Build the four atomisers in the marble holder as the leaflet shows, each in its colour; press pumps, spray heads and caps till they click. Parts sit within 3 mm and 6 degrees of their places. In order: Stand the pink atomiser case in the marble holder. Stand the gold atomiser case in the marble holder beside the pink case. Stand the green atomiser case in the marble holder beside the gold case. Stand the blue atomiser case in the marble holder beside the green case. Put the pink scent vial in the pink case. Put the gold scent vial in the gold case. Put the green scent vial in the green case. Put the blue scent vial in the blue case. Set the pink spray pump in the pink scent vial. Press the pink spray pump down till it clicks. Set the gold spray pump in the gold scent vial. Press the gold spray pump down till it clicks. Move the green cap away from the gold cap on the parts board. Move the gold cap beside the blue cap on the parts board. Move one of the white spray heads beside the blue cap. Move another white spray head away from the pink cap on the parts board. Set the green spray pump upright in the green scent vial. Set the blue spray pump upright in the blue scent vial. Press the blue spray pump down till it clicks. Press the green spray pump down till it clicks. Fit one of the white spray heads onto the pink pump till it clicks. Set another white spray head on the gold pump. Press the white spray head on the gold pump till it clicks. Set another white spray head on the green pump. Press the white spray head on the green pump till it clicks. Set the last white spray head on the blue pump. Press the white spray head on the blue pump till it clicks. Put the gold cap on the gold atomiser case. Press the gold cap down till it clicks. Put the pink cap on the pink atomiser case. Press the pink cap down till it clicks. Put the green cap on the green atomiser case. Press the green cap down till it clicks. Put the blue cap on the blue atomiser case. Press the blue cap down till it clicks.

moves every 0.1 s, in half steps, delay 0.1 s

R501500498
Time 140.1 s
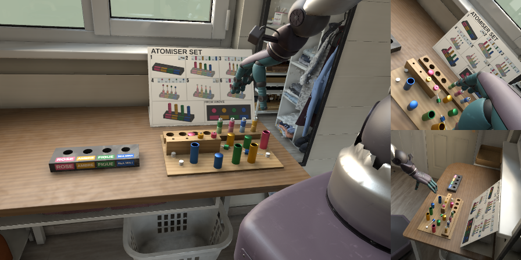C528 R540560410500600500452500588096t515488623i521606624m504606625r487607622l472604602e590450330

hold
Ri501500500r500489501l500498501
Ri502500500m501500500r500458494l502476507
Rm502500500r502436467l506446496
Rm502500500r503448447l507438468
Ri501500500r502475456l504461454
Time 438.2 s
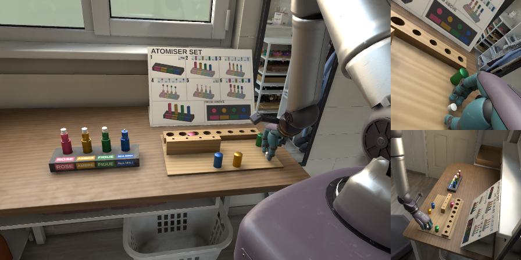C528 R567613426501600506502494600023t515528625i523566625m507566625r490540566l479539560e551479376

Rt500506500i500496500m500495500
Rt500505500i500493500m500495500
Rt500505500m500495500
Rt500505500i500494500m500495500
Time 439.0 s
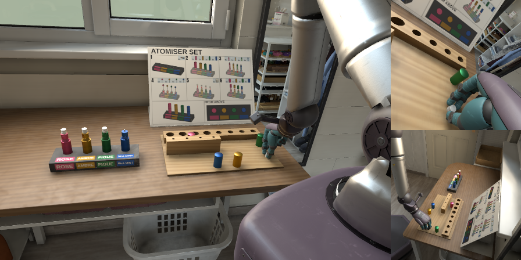C528 R567613426501600506502494600007t515535625i524556626m506558626r490540566l479539560e551479376

R496490498i499497499m500497499
R492472499500498500500t501508498r500500497l500500497
R471454496500496500500t501507498m500496499r500500497
R440444493500492500500i499495498l500501498
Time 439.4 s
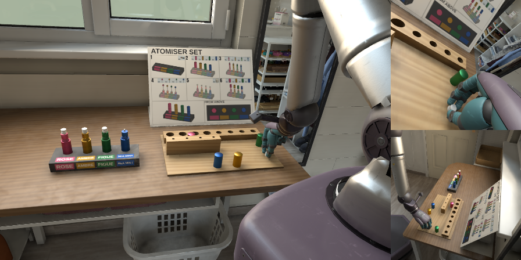C528 R566610426501600506502494600006t515537625i524558626m506558626r490540562l479539556e551476374

R410444491500488500500r500501498l500501498
R391450490500484500500
R385454489500482500500
R383460488500482500500i499496499r499501498l500500499
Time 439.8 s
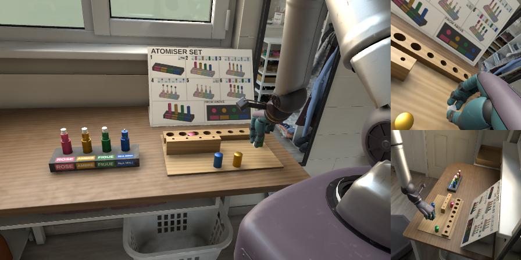C528 R550600425500600506494494600006t515537625i524557625m506558626r490541560l478540554e542468364

R381462488500482500500
R381464488500480500500
R380466489499480502500
R380468489499480502500
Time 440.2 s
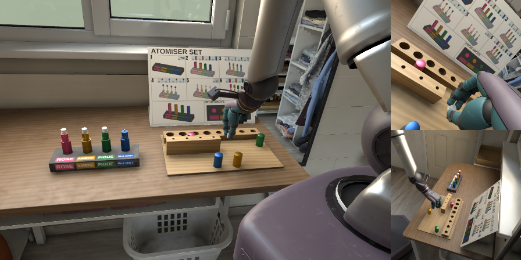C528 R528594423500600506482494598006t515537625i524557626m506558626r490542558l478540553e533464355

R380472489499480502500
R378472489500480500500
R378472489502480501500
R378474489502480501500
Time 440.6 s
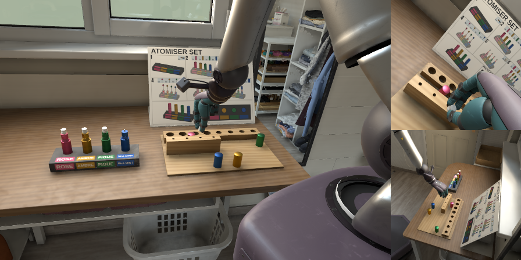C528 R506589421499600506470494595006t515537625i524557626m506558626r490542558l478540553e526463348

R378476489502480501500
R378480489500482500500
R378482489499482502500
R378486489499482502500
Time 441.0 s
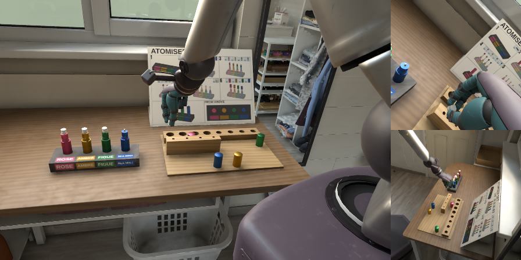C528 R483585420498600506459494591006t515537625i524557626m506558626r490542558l478540553e519465343

R380490489500484500500
R385500489500486500500
R406510490500488500500
R440522493
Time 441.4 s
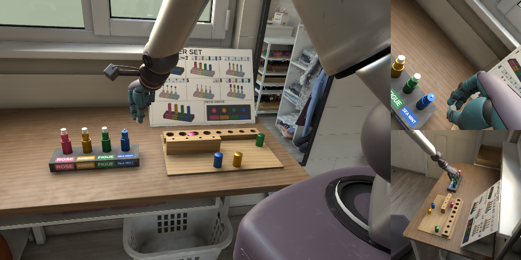C528 R461584418498600505450494586006t515537625i524557626m506558626r490542558l478540553e511470341

R473524497501496503500
R492516499
hold
R503498499500500500500
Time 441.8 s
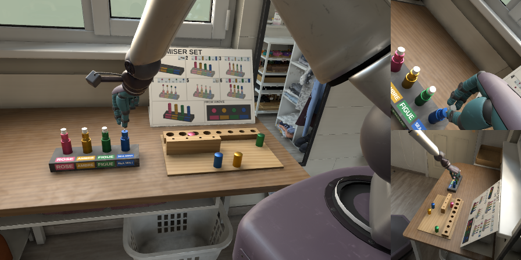C528 R456588417497600506448493585006t515537625i524557626m506558626r490542558l478540553e508473342

Rt502507498m500496498
hold
hold
hold
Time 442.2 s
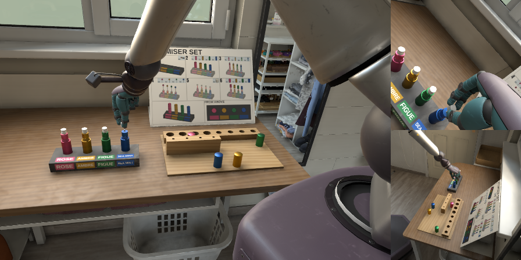C528 R456588417497600506448494585006t516537625i524557626m506557625r490542558l478540553e508473342

hold
R504498500
hold
hold
hold
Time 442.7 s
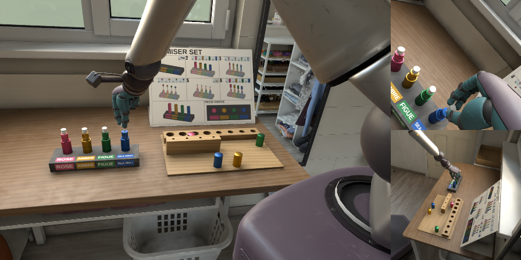C528 R456587417497600506448494585006t516537625i524557626m506557625r490542558l478540553e508473342

R504504500t501509497i499495498
R506510501502500501500t501515495i499493497m499494497
R506514501t501518494i498491497m499492497r500501499l501501499
R504512500i498491497r500501498
R503508499l500501498
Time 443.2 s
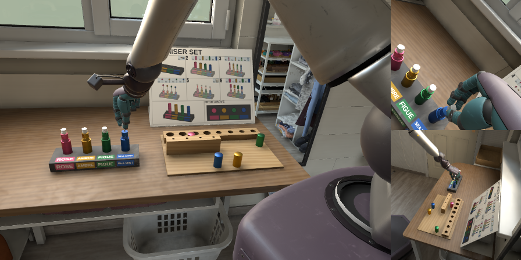C528 R456589417497600506448493585004t516538624i524557626m506557625r490542558l478541553e507475342

R502504501i498490496m500492496
R502504501t501517493r500501499
Rt502519492i498489495m500490495
R503502499t502522491i498488496m500490495
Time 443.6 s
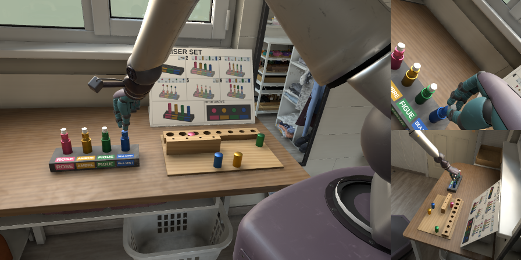C528 R456590418497600506448493585003t516538624i524557625m506557625r490543556l478542551e507475342

Rt502523490i497488495
Rm500489495
hold
R503504497506500502500
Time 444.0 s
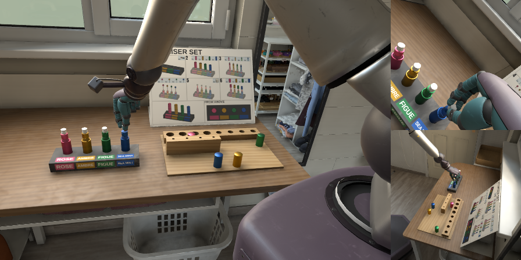C528 R456590418497600506448493585003t516539624i524557625m506557625r490543556l478542551e507475342

R506508496509500504500
R507510494510500507500
R507510494508500506500
R505510498502500501500
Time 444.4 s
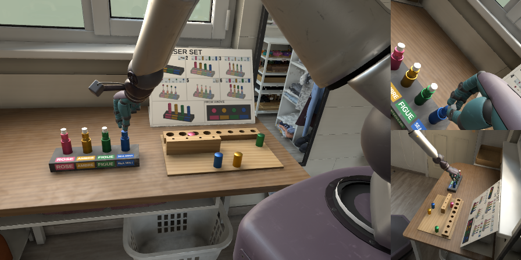C528 R456591417494599512448487584003t516539624i524557625m506557625r490543556l478542551e504476340

R503508499495500496500
R503508499493500495500t501522491
hold
hold
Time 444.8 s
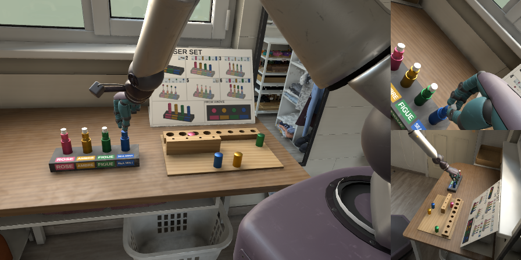C528 R456591417494599510448488585003t516539624i524557625m506557625r490543556l478542551e505476341

hold
R506510496506500502500
R507512494510500507500
R507514494507500503500
